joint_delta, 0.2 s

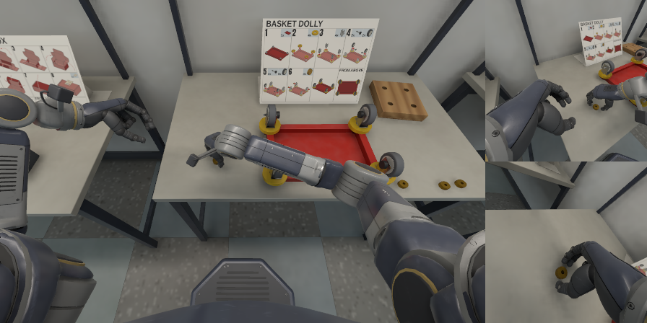R joints 9 52 -78 85 26 -68 44, 487 91 19, 0 0 -100, 87 50 0, 40, tips 15 20 125, 23 74 126, 6 74 125, -10 40 66, -21 40 59. L joints 76 53 -58 102 85 -83 14, 457 261 192, -10 -57 -82, -99 17 0, 30, tips 15 -24 124, 24 -69 125, 7 -69 125, -10 -40 66, -21 -39 59. Torso joints 551. Base. Head 0 57. Camera 103 2 599, 54 0 -84, 0 -100 0

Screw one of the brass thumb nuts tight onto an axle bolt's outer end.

R498495498494495507501501t500500499i500500500m500500500r500499500l500500500 L500500500500500500500501t500500500i500500500m500500500r500500500l500500500 B500500500
